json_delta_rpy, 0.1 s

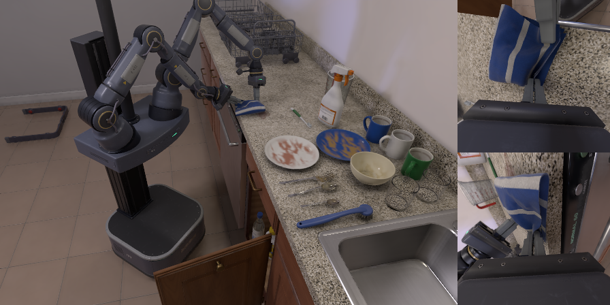R 318 380 809, 47 74 -47, -43 -27 -86, 2. L 391 441 807, 24 -26 -94, -72 60 -35, 2. Camera 990 -775 1555, -41 66 -62, 85 53 0

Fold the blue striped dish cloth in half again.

{"right": {"position": {"x": 0.4, "y": 0.1, "z": -0.9}, "grip": 0.00}, "left": {"position": {"x": 0.1, "y": 0.2, "z": -0.6}, "grip": 0.00}}
